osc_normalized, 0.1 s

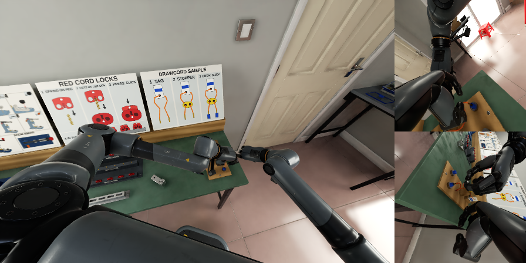R 548 -134 847, 57 -2 -82, 3 100 0, 6, tips 18 31 108, 25 62 109, 6 44 74, -13 41 66. L 460 -36 865, 12 -1 -99, -47 88 -7, 4, tips 17 -31 108, 25 -61 109, 6 -44 74, -13 -40 67. Base. Head 15 49. Camera 126 20 1456, 64 17 -75, 26 -97 0

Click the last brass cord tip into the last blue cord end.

[0.000, 0.000, 0.000, 0.000, 0.000, 0.000, 0.89, 0.000, 0.000, 0.000, 0.000, 0.000, 0.000, 0.000, 0.000, 0.000, 0.000, 0.000, 0.000, 0.000, 0.001, 0.005, 0.000, 0.000, 0.000, 0.90, 0.000, 0.000, 0.000, 0.000, 0.000, 0.000, 0.000, 0.000, 0.000, 0.000, 0.000, 0.000, 0.000, 0.000, 0.000, 0.000, 0.000]
